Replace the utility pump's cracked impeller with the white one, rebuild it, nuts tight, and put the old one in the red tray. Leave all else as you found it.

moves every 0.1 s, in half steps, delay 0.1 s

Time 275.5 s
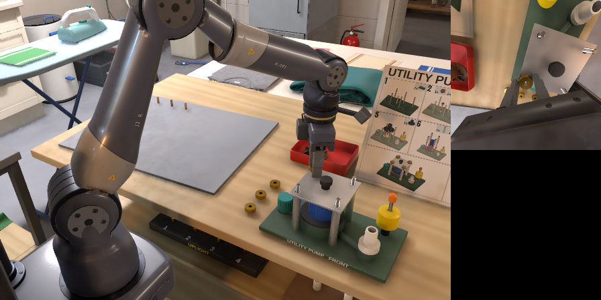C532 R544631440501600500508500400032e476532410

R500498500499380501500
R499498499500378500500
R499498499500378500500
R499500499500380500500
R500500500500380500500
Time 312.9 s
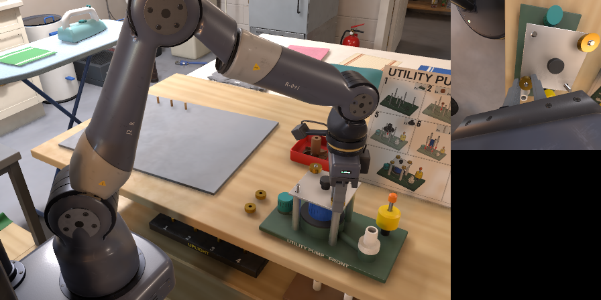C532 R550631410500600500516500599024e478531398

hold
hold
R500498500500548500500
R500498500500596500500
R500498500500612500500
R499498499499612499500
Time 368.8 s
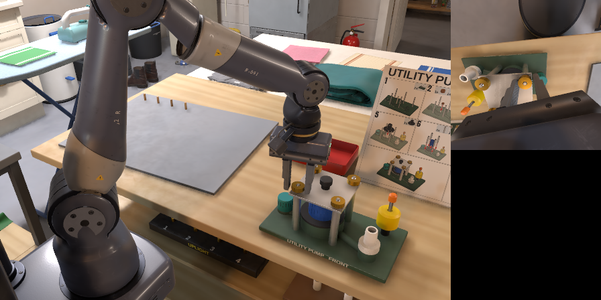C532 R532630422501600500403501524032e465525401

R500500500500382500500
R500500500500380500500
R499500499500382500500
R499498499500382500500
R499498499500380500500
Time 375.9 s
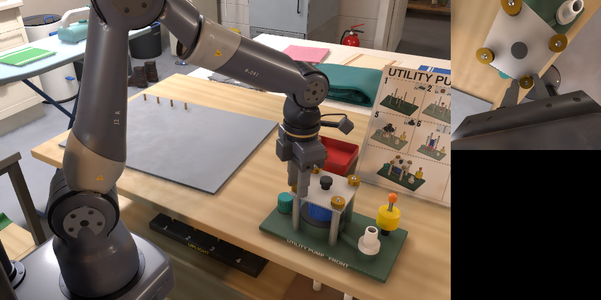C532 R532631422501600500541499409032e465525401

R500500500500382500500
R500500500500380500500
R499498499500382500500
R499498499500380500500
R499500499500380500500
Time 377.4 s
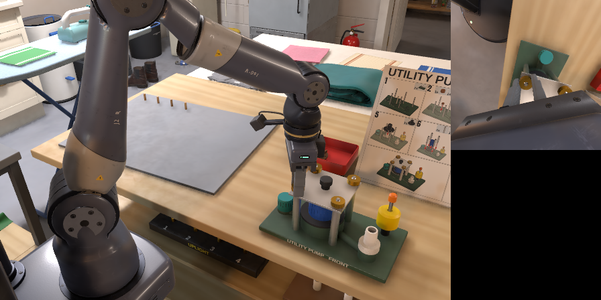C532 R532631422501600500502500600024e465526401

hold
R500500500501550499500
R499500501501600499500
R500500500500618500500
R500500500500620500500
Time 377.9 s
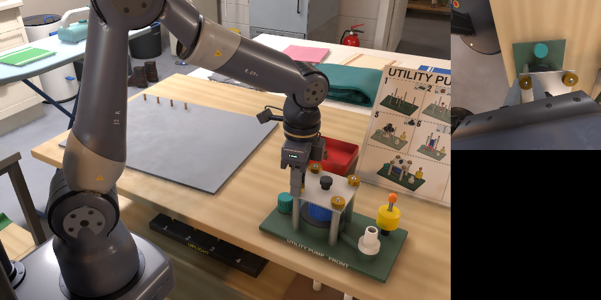C532 R532631422501600500547500588024e465525401

R500500500500620500500
R499500499500618500500
R499500499500618500500
R499500499500618500500
R499500499500620500500
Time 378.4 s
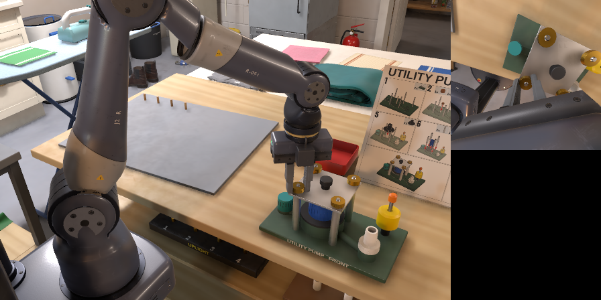C532 R533631422501600500600499496024e465526401

R497500500500620500500
R497500500500620500500
R496500499500620500500
R496500499500620500500
R496500499500620500500
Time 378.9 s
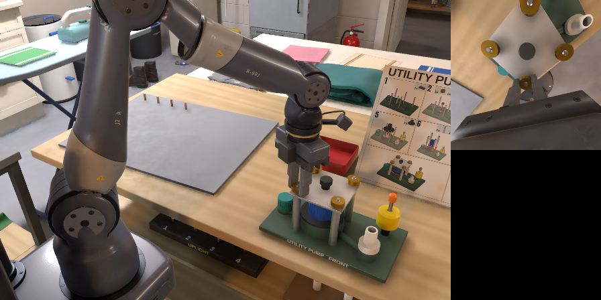C532 R533631422501600500540500408024e465526401

R494500500500620500500
R496500502500622500500
R496500502500620500500
R496500502500618500500
R496500502500620500500
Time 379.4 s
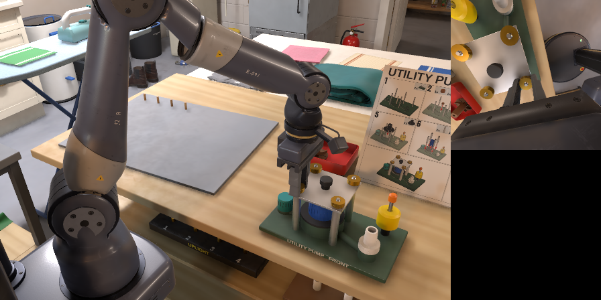C532 R533631422501600500435501424024e465526401

R496500502500620500500
R497500503500618500500
R497500503500618500500
R497500503500620500500
R497500503500616500500
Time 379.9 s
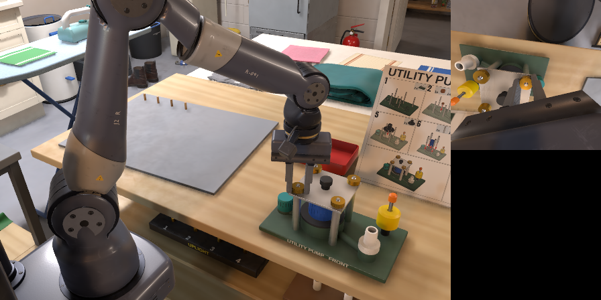C532 R532631422501600500403501525024e465526401

R497500503500600500500
R499500504500574500510
R500500503500540500508
R499500501500514500500
hold
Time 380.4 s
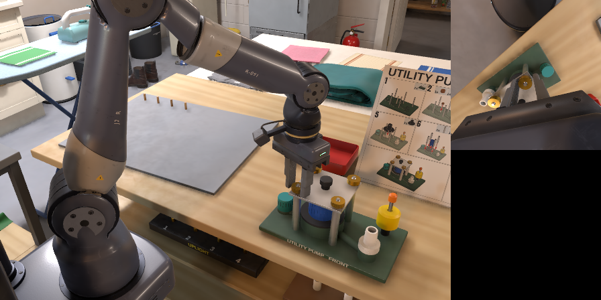C532 R532631422501600500441501581032e465526401

R499498499500492500500
R500498500500450500500
R500500500500406500500
R500500500500384500500
R499500499500380500500
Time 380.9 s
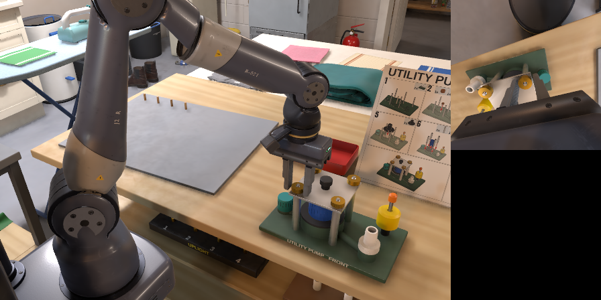C532 R532631422501600500411501546032e465526401

R499498499500380500500
R500498500500380500500
R500500500500380500500
R500500500500380500500
R499500499500380500500
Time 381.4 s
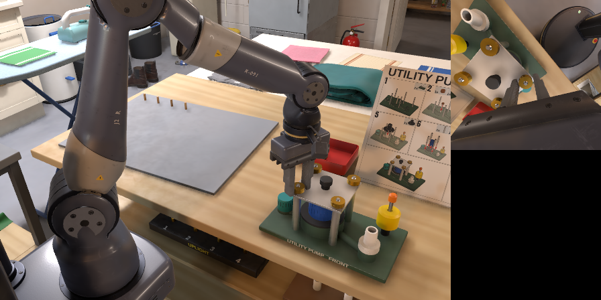C532 R532631422501600500421501439032e465526401

R499500499500382500500
R499500499499382501500
R500498500499382501500
R500498500500380500500
R500500500500378500500
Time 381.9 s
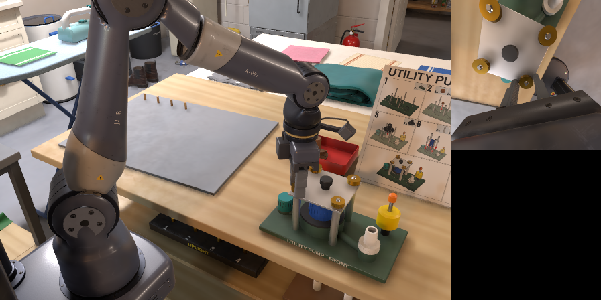C532 R532631422501600500519500402032e465526401

R500500500500380500500
R500500500500382500500
R499498499500382500500
R499498499500382500500
R499500499500380500500
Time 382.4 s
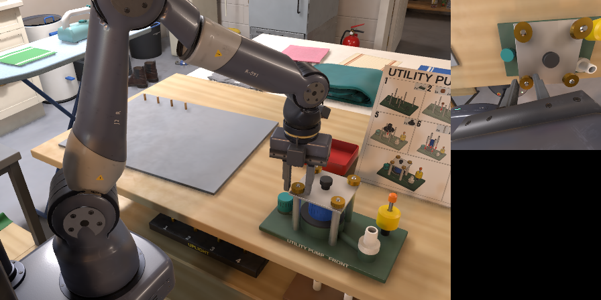C532 R532631422501600500597499475032e465526401

R500500500500380500500
R500500500500382500500
R500500500500380500500
R499500499500380500500
R499498499500384500500
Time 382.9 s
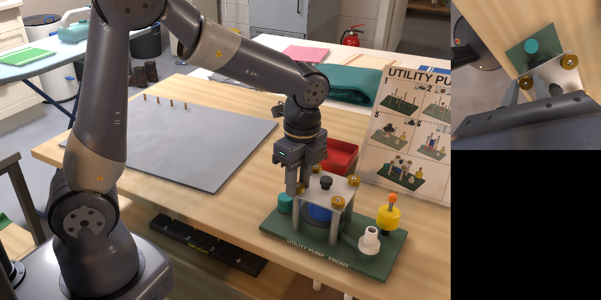C532 R532631422501600500564500576032e465526401

R500498500500402500500
R500500500500426500468
R500500500500458500500
hold
hold
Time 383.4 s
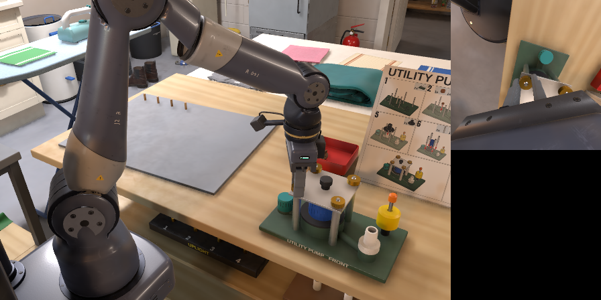C532 R532631422500600500502500600024e465526401

R499498501501500499500
hold
hold
R499500501500548500500
R499500501500596500500
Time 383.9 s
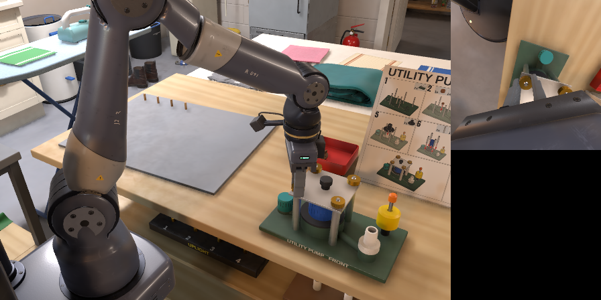C532 R532631422501600500506500600024e465526401

R499500501500612500500
R499500501500616500500
R500500500500614500500
R500500500500616500500
R499500499500616500500
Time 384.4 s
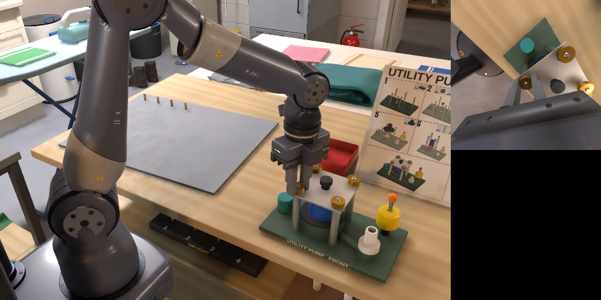C532 R532631422501600500589500545024e465526401

R497500500500614500500
R497500500500616500500
R497500500500614500500
R497500500500612500500
R497500500500614500500
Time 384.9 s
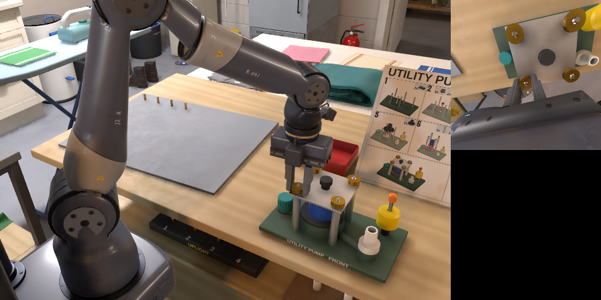C532 R533631422501600500582499443024e466526401

R497500500500612500500
R497500500500612500500
R497500500500612500500
R496500502500612500500
R496500502500598500500
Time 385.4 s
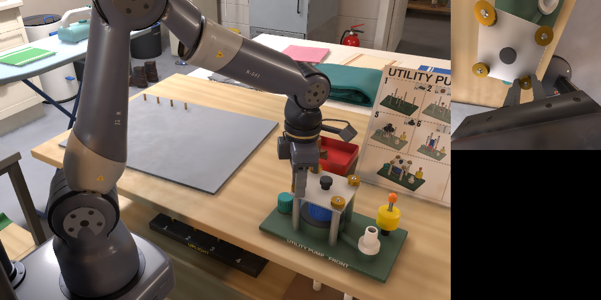C532 R533631422501600500491500400024e466526401

R496500502500580500500
R496500502500574500500
R496500502500574500500
R496500502500574500500
R499500501500572500500
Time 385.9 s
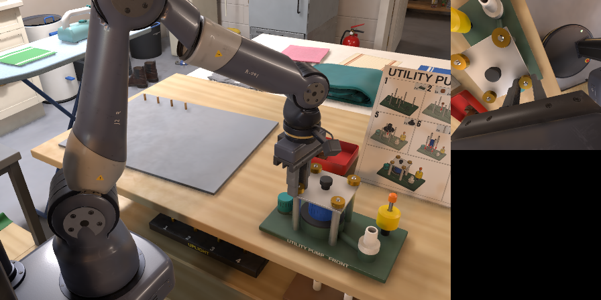C532 R532631422501600500427500432026e465526401

R500500500500544500500
R500500497500516500500
hold
R499500499500502500500
hold
R499500499500502500514
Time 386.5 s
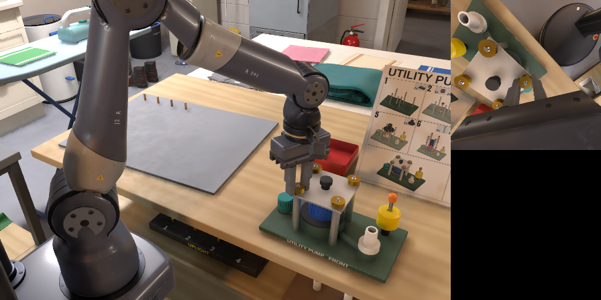C532 R532631422501600500412501453026e465526401

hold
hold
hold
R500494500
R500476500
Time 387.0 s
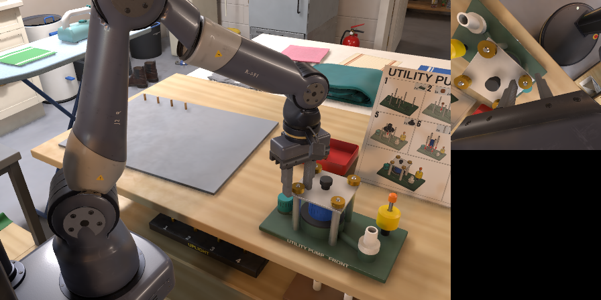C532 R532631422501600500411501454040e465526401

R499454499
R496432499
R488424495
R473428491
R456436486
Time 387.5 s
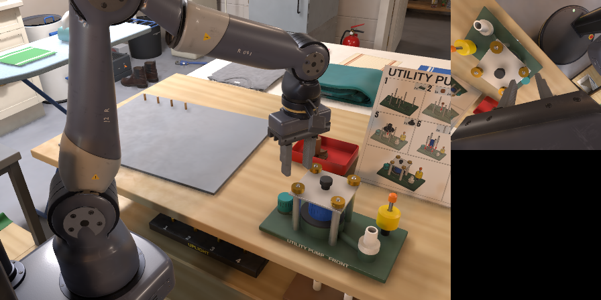C532 R530616421501600500411501454040e458523399

R444448484
R441458481
R453472484
R467482489
R483492495
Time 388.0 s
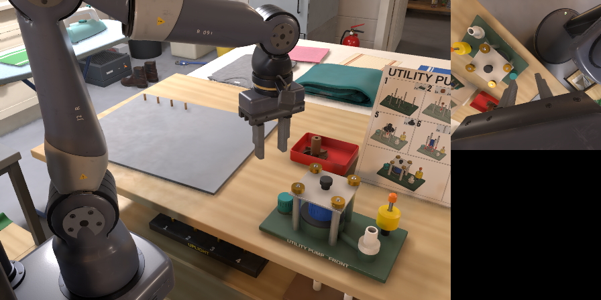C532 R517604417501600500411501454040e441520393

hold
hold
hold
hold
hold
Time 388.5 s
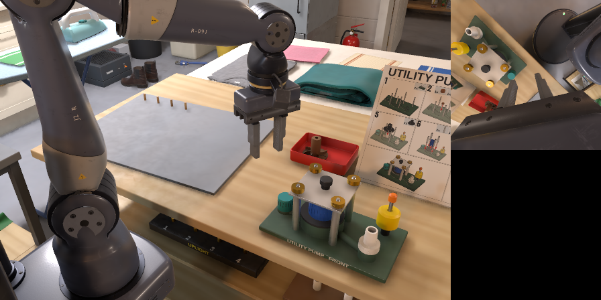C532 R515604417501600500411501454040e439520393

hold
hold
hold
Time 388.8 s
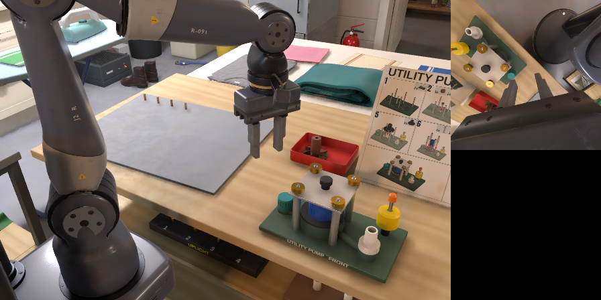C532 R515604417501600500411501454040e439520393

hold
hold
R500498500
done
